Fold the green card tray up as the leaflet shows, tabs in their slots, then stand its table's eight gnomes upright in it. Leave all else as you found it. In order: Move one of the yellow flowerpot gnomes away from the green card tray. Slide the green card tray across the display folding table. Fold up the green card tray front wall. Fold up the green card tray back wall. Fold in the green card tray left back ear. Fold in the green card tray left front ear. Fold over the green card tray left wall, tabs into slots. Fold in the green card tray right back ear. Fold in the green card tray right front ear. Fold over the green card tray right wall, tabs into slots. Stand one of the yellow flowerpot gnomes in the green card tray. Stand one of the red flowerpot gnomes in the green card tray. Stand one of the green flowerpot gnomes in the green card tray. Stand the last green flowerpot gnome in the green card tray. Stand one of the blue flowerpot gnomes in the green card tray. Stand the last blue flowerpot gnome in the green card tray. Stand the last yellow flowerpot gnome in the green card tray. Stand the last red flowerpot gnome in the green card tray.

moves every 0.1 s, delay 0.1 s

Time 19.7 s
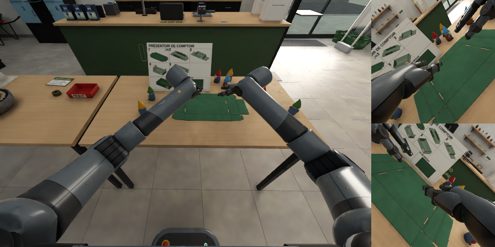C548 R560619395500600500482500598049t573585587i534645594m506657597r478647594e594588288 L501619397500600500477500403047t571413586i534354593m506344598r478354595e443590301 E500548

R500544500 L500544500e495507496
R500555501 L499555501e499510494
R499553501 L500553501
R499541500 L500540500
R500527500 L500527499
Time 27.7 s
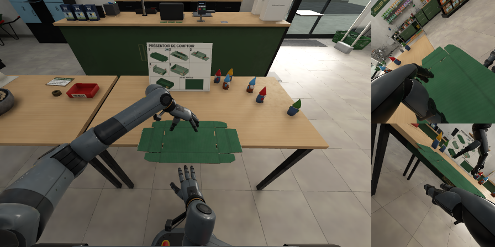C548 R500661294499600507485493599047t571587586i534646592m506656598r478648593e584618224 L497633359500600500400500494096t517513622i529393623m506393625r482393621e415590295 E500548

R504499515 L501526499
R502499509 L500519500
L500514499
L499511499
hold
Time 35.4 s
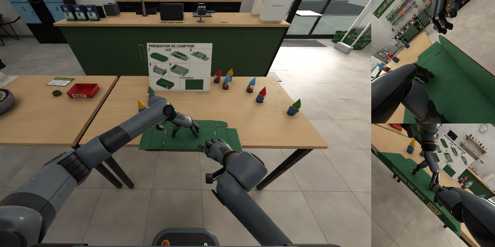C548 R527630316499600507484493598000t565597578i528588608m506597616r483597613e583619224 L498643360503600502400503492096t517511622i529393623m506393625r482393621e416595292 E500548

Ri500495498m500492497
Ri500497498
hold
hold
R500499515498503501500 L497507497
R501497528496505502500 L497501497
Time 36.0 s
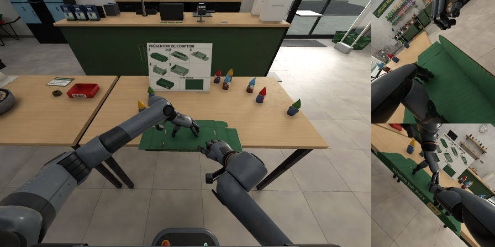C548 R527630316499600507484493598000t567595579i527581605m506585611r484579606e583619224 L498643360503600502400503492096t517511621i529393623m506392625r482393621e416595292 E500548

R501497533496505502500 L498495499t499500501
R501497533497505502500 L497490499498499502500t500503500
R501497536497504502500 L494489494497495500500t500504500m500502500
R501498541498503501500 L489491489495491498500m500493498
R500500546499502500500 L485496487492487497500t501502500m500491498
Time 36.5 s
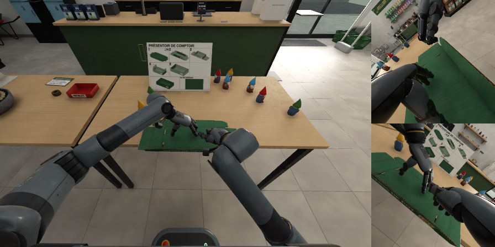C548 R528628332495600501493499600000t567595579i527581605m506585611r484579606e575622241 L497639358502600498401501489096t516511622i529393623m506403627r482393621e414594291 E500548

R500501549 L484498486491485496500m500492498
R499501551 L484499485491485495500
R497502551 L485500486492486496500m500498500
R493504550 L490505490494491497500
R490505550 L495509495497495498500
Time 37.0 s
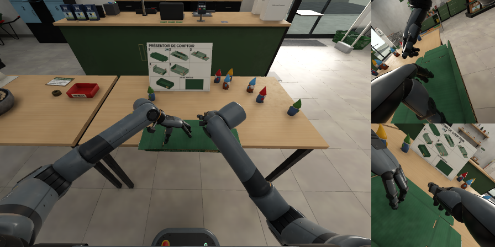C548 R527628358495600499495501600000t567595579i527581605m506585611r484579606e570619263 L489638350511598485407505464096t517513622i529393623m506393624r482393621e405597281 E500548

R487507549 L498511499
R486512545 L500511499
R489525532 L500508498506500500500
R494536517 L500504497512500500500
R498535506 L500503494515500500500t499499500
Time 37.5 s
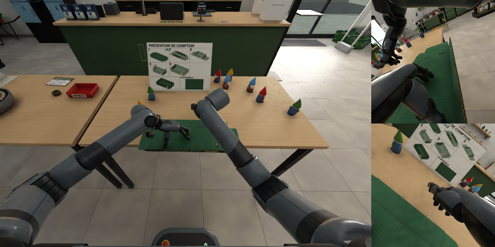C548 R521635382495600498495501600000t567595579i527581605m506585611r484579606e562611280 L488642348514598486409507459096t518514622i529393623m506393625r482393621e403599277 E500548

R500527501 L500504494515501500500
R500516494e505505491 L500504496509501500500
R500507488 Lm500501500
R500502485 Lt500498501
R500501486 L499504500499500500500
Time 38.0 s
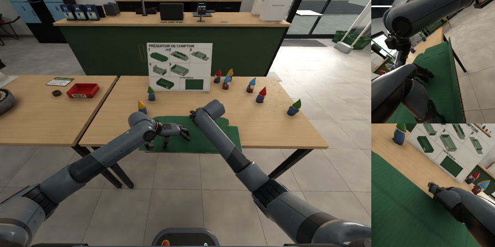C548 R521646381495600500495500600000t567595579i527581605m506585611r484579606e563613277 L488642347513599505409514462096t517514621i529393623m506392624r482393621e400601271 E500548

R500501491 L499502502492500502500t500497501
L500500504485499505500
L502500506482499507500
L502502506482499509500t500501500
R499497500 L501506503487499507500m500501501
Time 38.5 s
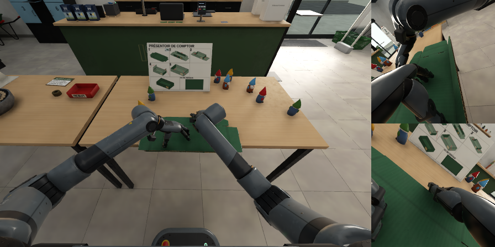C548 R521647377495600499495500600000t567595579i527582605m506585611r484579606e564615274 L488641348508599489408503460096t517511622i529393623m506393624r482393621e404599278 E500548

R499495498 L499510501493499505500
R499488495 L498512500
R499482492
R499482490i500496498 Lm500499500
R499485488r500499499
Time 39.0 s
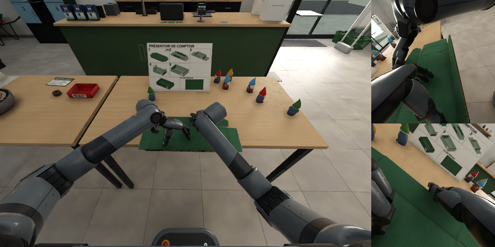C548 R521644375495600499495501600000t567595579i527584606m506585611r484580606e564616273 L489641349504598481409496460096t516512622i529393623m506393625r482394621e406597283 E500548

R499487486i500495497 Lr500498501
R499489485i500494497
R499493484
R498497483i499494497
R499501482
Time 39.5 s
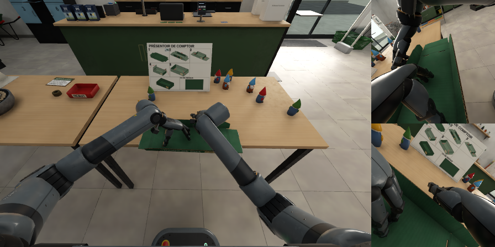C548 R521639368495600499495500600000t567595579i527583605m506585611r484580606e565618269 L488641349504598481408496460096t516513622i529393623m506393624r482392622e406597283 E500548

R499504483i499494498r500498499 Lr500500499
R500505489i499493498
R500503497
R501500506
R501498514r500500501 Lr500501500
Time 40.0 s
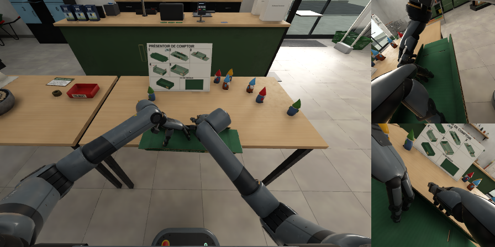C548 R520639362495600500495500600000t567595579i527581603m506585611r484578605e566620264 L488641349504598480409495460096t516513622i529393623m506392624r482392621e406597283 E500548

R501499519i500496500r500501501 Lm500501501
R501502521500500500500 Lr500501501
R501507521i500498501
R500509520i500500501 L498507500m500501502r500501501
R500502521i500501501 L498495500r500502501
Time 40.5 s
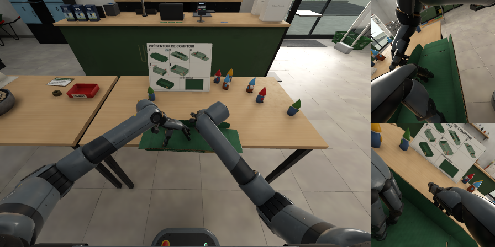C548 R520639371495600500495500600000t567595579i527577603m506585611r484579606e564617271 L488641349504598480409495460096t516513622i529393623m506392624r482392621e407597283 E500548

R500490520i500502501 L498481501
R499477512502499500500i500503501 L497464503499500502500r500501500
R495469501504497499500i500503500 L492457506501500500500m500500499
R486473488509492498500i500502500 L479469516505500498500r500499499
R480484480512488497500e511507485 L466486528508499496500
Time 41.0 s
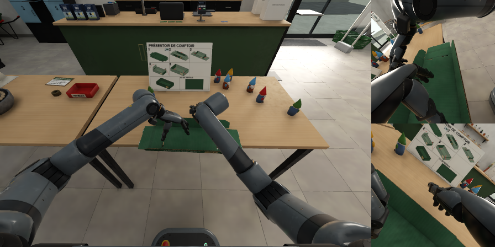C548 R519632377495600502493497600000t567595579i527580605m506585611r484579606e563613276 L486628350502598479409493459096t516513622i529393623m506393626r482394621e405593285 E500548

R485494485509491497500 L460498534509499494500
L459500535510499494500
L460501534510499494500
L460501534510499494500
L460501534510499495500
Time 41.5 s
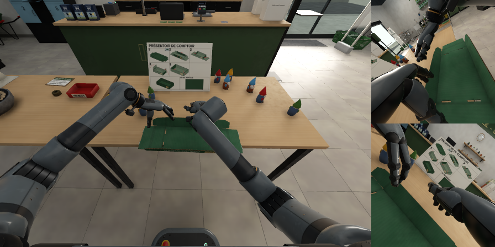C548 R514627372498599514481486597000t567595579i527581605m506585611r484579606e566615272 L467625368512599496410509458096t516513622i529393623m506393625r482393621e399590283 E500548

L463501532509499495500
L477501520506499497500
hold
L500500500
hold
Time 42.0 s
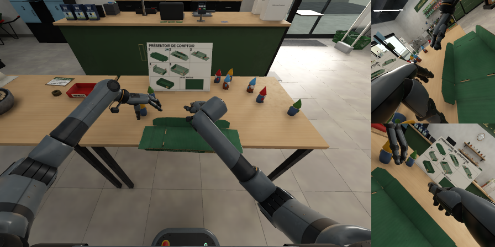C548 R514627372498599514481486597000t567595579i527581605m506585611r484579606e566615272 L452626381519598509411521459096t516513622i529394623m506393625r482393621e400589283 E500548

hold
hold
hold
R501500499
hold
hold
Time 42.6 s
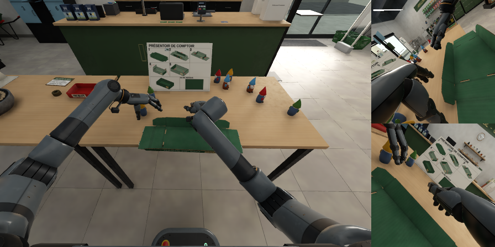C548 R514627372498599514481486597000t567595579i527581605m506585611r484579606e566615272 L452625381519598509411520459096t516513622i529394623m506393625r482393621e399589283 E500548

hold
Rt502498502i500501503
Rt511478514i500506511m500503503r500502502
Rt506447533i501516518m500509508r499508508
Rt478420542i502526513m500515511r499518513
Rt443413529i502519506m500515509r498520512
Ri501507501r499516507
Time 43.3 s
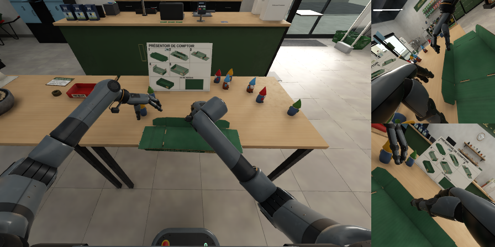C548 R514627372498599514481486597050t565533618i529604623m506597621r483592617e566615272 L452625381519598509411520458096t516513622i529394623m506393625r482393621e399589283 E500548

R500499500t469469499m500506502
Rt487488497m500504501r500504501
Rt494496498r500503500
Rt495498499r500503500
hold
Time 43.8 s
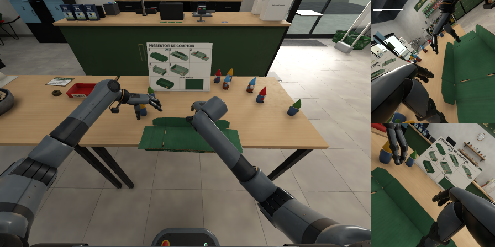C548 R514627372498599514481486597096t518488622i529606623m506607624r482606621e566615272 L452625381519598509411520458096t516513622i529393623m506393625r482393621e399589283 E500548

R500503500 L498500499t500498501i499507502m500503500r500504500
R501518501500502500500 L487503495500501500500t500492502i499513502m500508500r501509500
R502533502500504500500 L478505491t500488502i499515501m500512500r501513500
R501533502 L484504494500501500500t500487501i499511500m500512500r501513500
R500526501 L496500499i499509499m500512500r501513500
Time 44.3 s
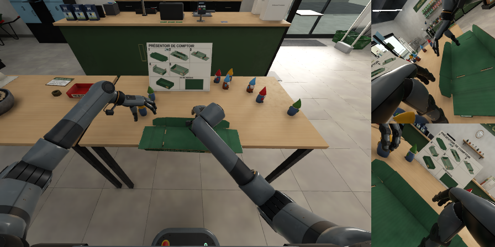C548 R515636373498599514485486598096t517487622i529606623m506607625r482607621e566617270 L446627378519598509411520459083t516505624i528408625m506403625r483404621e397590281 E500548

R501519500 L504499503500501500500i499511500m500512500r501513500
R501515500 L505499503500501500500i499511500m500512500r501512500
R499512499501496501500 L504499503500501500500t500498498i499512500m500512500r501512500
R498514497502492501500 L503500503500501500500t500492499i500505500m500511500r500505500
R497514496503488501500 L504501504500501500500t500489500i500505500m500505500r500505500
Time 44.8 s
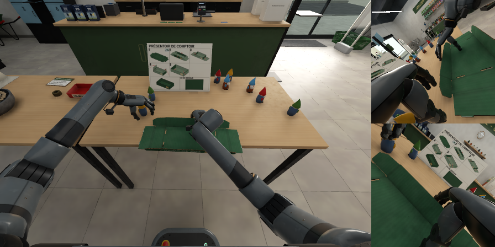C548 R514642374497599514481485597096t516486621i529606623m506607625r482607621e566618269 L448626380519598508410521461056t517496624i526424625m506421625r485423621e398589283 E500548

R495514495505484501500t502502501 L505502505500501500500t500488500m500504500
R495514494506482501500 L505512508t500499500i500502500m500501500
R496514494506483501500 L505522509t500496500i500504500m500503500
R498515496505489501500 L504527507t500498500i500500499m500501500
R500516497 L503523502t500495500i500499500
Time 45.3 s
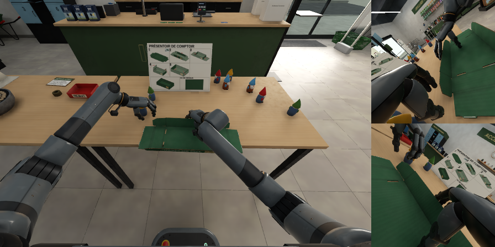C548 R510641372491598518456480587096t518487622i529607623m506607625r482607621e573615270 L450633382519598508410521462041t517485624i526429625m506427625r485426621e402590286 E500548

L502515486t500498500i500499500
R502516498i500498501 L504508469t500493499i500503500m500502500
L509503461t501488498i499507499m500503499
Rt500501500 L515502460t500498500i500499500m500499500
Ri500497501 L522501465m500498500
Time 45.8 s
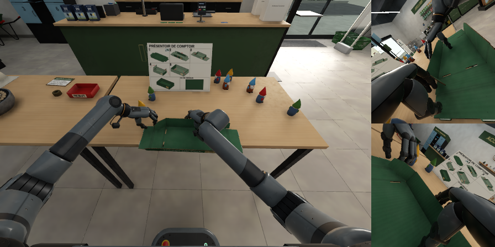C548 R510641372491598518454479587096t517487622i529607623m506607625r482607621e575615270 L453638370519598509410521462028t517475623i525432624m506429624r485426621e398595276 E500548

L526501470i501494501
L530501477i500496500
L531501485
L532500496i500499500
Rt500502500 L530500507i500501500
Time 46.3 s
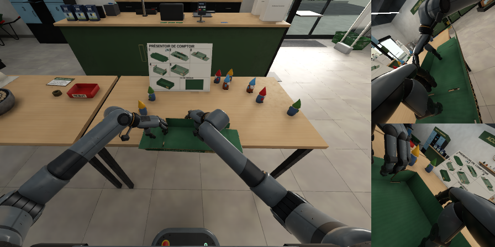C548 R510641372491598518454480587096t517487622i529606623m506607625r482607621e574615270 L468638356519598508410521462036t517479624i526425625m506427624r485426621e395599267 E500548

L526500515i500502500
Rt500503500 L519501518
Rt501504501i500498500 L511501514
Rt501505501 L502501506
Rt501506502i500497501 L487501498
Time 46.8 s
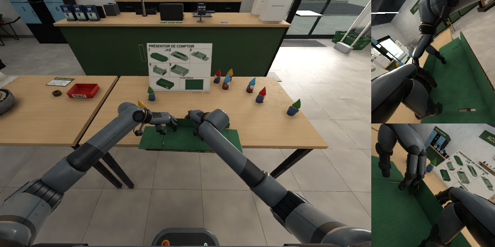C548 R510641372491598518454480587096t517487621i529606623m506607625r482607621e574615270 L478638362519598508410521462036t517479624i526427625m506427624r485427621e402601275 E500548

Ri499495502 L473500492500502500500
Ri499493502 L466496488499512501500
Rt500505501i499494502 L464489485499523501500
Ri499494501 L465485479500528500500
Ri499495501 L468486472499526499500
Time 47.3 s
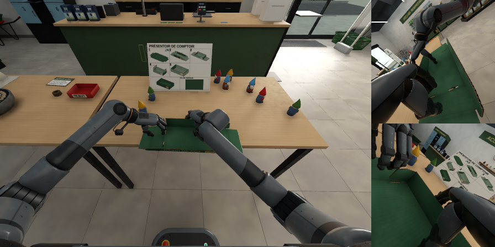C548 R510641372491598518454480587096t517487621i529603624m506607625r482607621e574615270 L462634355520598504404520483036t517479624i526427625m506427624r485427621e395596271 E500548

Ri499493502 L476491461499516500500
L484496451499507500500
Ri499493502 L488499446e474489453
Ri499492502 L490501448e478487453
Ri499491502 L493513460
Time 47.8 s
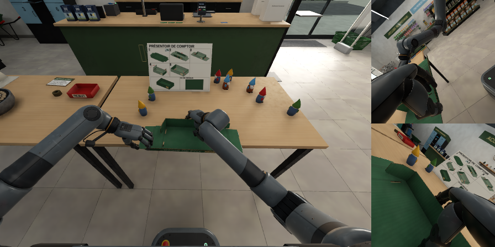C548 R510640372491598518454480587096t517488621i528600625m506607625r482607621e575615270 L452630331521598501402521502036t517479624i526427625m506427624r485427621e384590257 E500548

L496524479
L499521511
Rt501505501i499494501 L502511537
L507504544
L511502538
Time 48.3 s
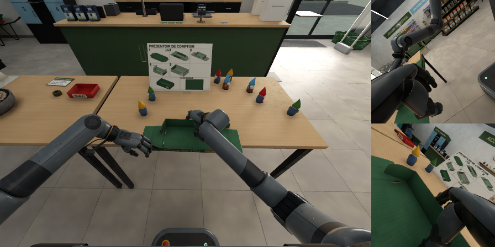C548 R510641372491598518454480587096t517488621i528595626m506607625r482607621e575615270 L451637332521598500402521502036t517479624i526427625m506427624r485426621e383592252 E500548

Ri500497501 L514501530
L517501525
Ri500498501 L521501519
Ri500499500 L525501513
Ri500500499 L525501507
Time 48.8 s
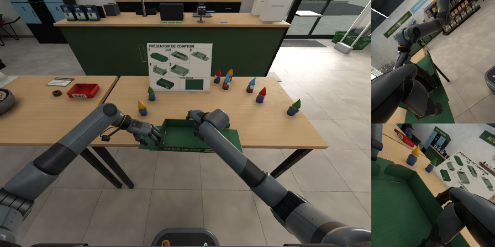C548 R510641372491598518454480587096t517488621i528596626m506607625r482607621e575615270 L460637344521598500402521502036t517479624i526427625m506427624r485427621e391595267 E500548

Ri500501499 L524501501
Ri500500501 L521501496
L518501493
L511502495i500498500
Ri500499500 L502502498
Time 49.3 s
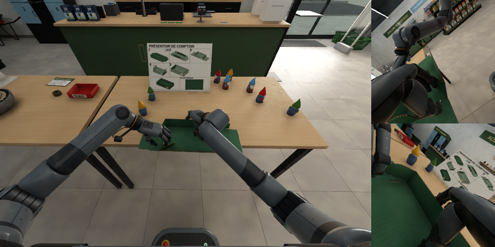C548 R510641372491598518454480587096t517488621i528599626m506607625r482607621e574615270 L471637342521598500402521502035t517479624i526428624m506427624r485427621e395597270 E500548

L488502504
Ri500500499 L474501508
L463500507i500499501
L459499504499500499500
L457501499499500494500i500501500
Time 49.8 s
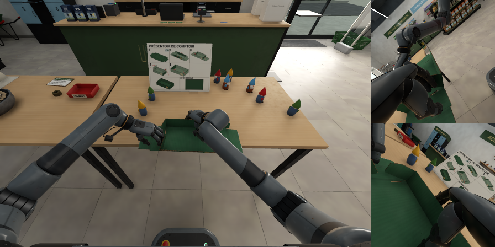C548 R510641372491598517454480587096t517488621i528599625m506607625r482607621e574615270 L459637344521598500402521502036t517479624i526426625m506427624r485427621e392596268 E500548

Ri500499501 L457504495499500489500
Ri500498501 L457508492499500483500
Ri500496501 L458510490499500479500
L460511489499500477500
Ri500495501 L463511489499501478500
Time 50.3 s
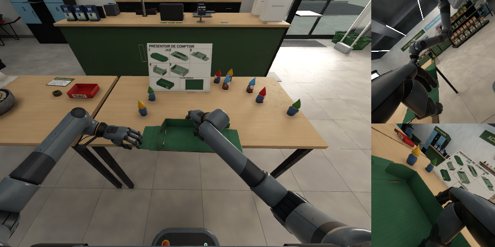C548 R510641372491598518454480587096t517488621i528599625m506607625r482607621e575615270 L437639339548588500412548502036t517479624i526427625m506427624r485427621e388596258 E500548

L477508494499501486500
Ri500496501
Ri500495501 L501501502
hold
hold
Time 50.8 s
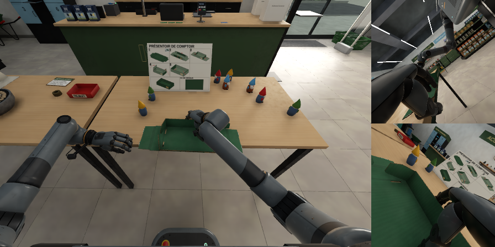C548 R510641372491598518454480587096t517488621i528597625m506607625r482607621e574615270 L429641336562579499421562502036t517479624i526427625m506427624r485427621e390599257 E500548

Ri500495501
L501502503
L501503504
Ri500495501
hold
hold
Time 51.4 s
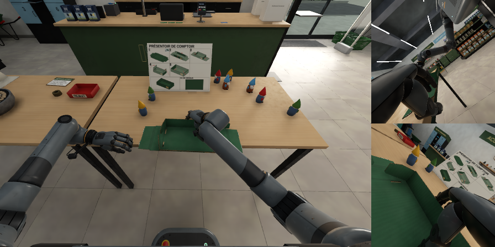C548 R510641372491598518454480587096t517488621i528596626m506607625r482607621e574615270 L429641337562579499421562502036t517479624i526427625m506427624r485427621e390599258 E500548

hold
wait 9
Ri500496501
hold
hold
hold
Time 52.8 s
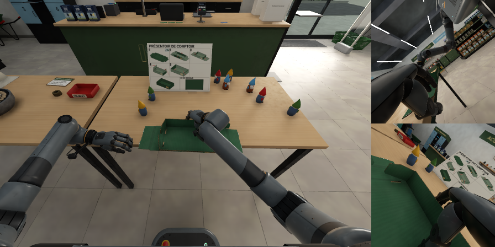C548 R510641372491598518454480587096t517488621i528595626m506607625r482607621e574615270 L429641337561579499421561502036t517479624i526427625m506427624r485427621e390599258 E500548

hold
hold
hold
Ri500497500
hold
Ri500498500
Ri500499501
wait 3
R502515500 L501516503e503501505
R502514500 L501532503500501500500e508505510
Rt501505501i500498500 L503538502
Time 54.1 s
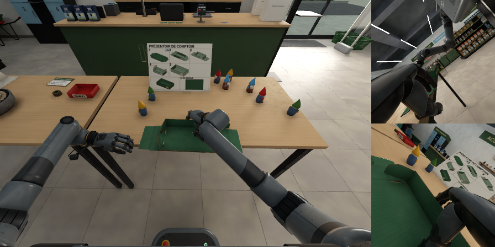C548 R510641372491598518454480587096t517488621i528596626m506607625r482607621e574615270 L429646337561579499421562502036t517479624i526427625m506427624r485427621e391599259 E500548

L507533502
L512521502502503500500
Ri500498501 L515507502504506500500
L510493503506507501500
L504483504506507501500
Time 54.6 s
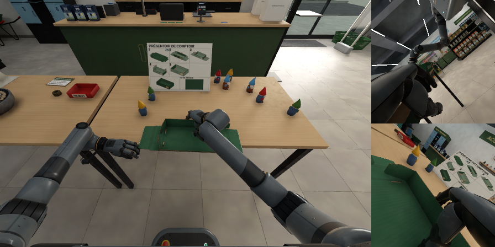C548 R510640372491598518454480587096t517488621i528597626m506607625r482607621e575615270 L434656337562579498422562510036t517479624i526427625m506427624r485429621e397603263 E500548

Ri500500499 L505477504505507500500
L508475504504506500500r500497501
Ri500501499 L511475509502504500500r500496501
L513476515
L515478520r500497500
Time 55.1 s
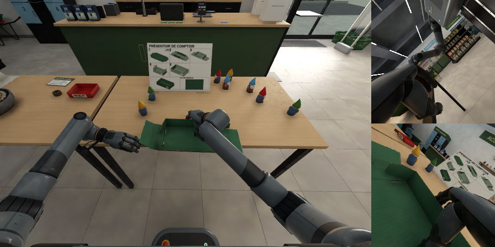C548 R510640372491598518454480587096t517489621i528598625m506607625r482607621e575615270 L437644340562579498423561522036t517479624i526427625m506427624r485428621e395601265 E500548

Ri500499500 L516481521r500497500e503493515
Ri500498501 L511489514r500498500
Ri500497501 Lr500499500
Lr500501500
Ri500496501
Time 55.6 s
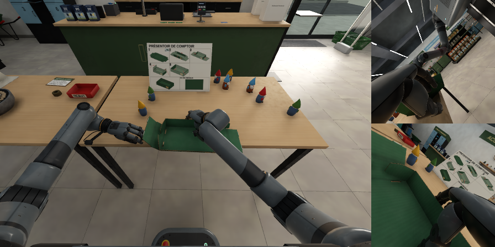C548 R510640372491598518454480587096t517488621i528598625m506607625r482607621e575615270 L442637346562579498423561522036t517479624i526427625m506427624r485425621e396598270 E500548

hold
Ri500496501 Lr500501500
R501514501503499502500 L501501502
R500514500503495502500 L508497506498498501500m500499501
R498514498502490501500 L517492510497496502500
R496515497502487501500 L523489510496494502500m500498501
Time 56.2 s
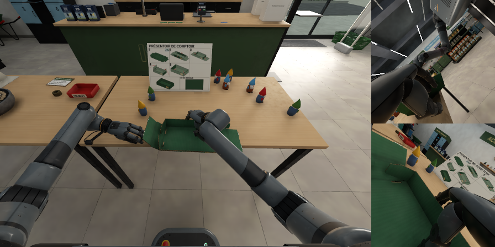C548 R510640372490598518452480585096t518488621i528596626m506607625r482607621e576614270 L443636346562579498423561520035t517479624i526427625m506428624r485427621e397599271 E500548

R496515496502486501500 L524488507494493501500
R497515496503490501500 L524490504494492500500m500499500
Rt498504501 L525492503494492498500
Rt496504501i500499500 L525495503496495495500
L524498503498498492500m500498499
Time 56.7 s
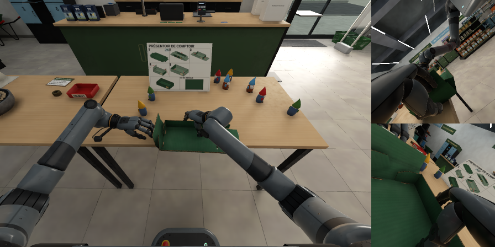C548 R508640371487598516439480577096t520489621i528595626m506607625r482607621e580611273 L456630349561579498421561504036t517479624i526427625m506427625r485427621e397600268 E500548

Rt495505501 L522502502500500493500
L521504501500500495500
Rt495505501 L518506500500500504500e501500501
Ri500499500 L517508500500500514500i500496501m500499501e493492503
Rt495505501 L514510501501500522500i500494501m500500501
